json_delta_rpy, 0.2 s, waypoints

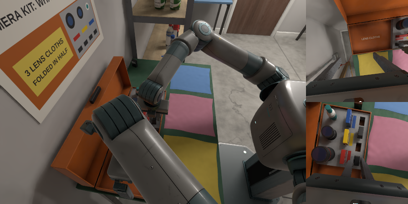R 612 -17 856, 0 -26 -97, -100 0 0, 26. L 622 284 1019, 0 0 -100, 0 -100 0, 128. Base. Camera 535 423 1503, 12 -64 -76, -99 -16 -2

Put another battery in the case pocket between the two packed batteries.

{"right": {"position": {"x": 0.2, "y": 1.4, "z": 28.1}}, "left": {"position": {"x": 0.0, "y": 0.1, "z": 0.0}, "rotation": {"roll": 0.0, "pitch": -0.1, "yaw": 0.0}}, "base": {"forward": -0.1, "left": -0.1, "turn_left": 0.0}}
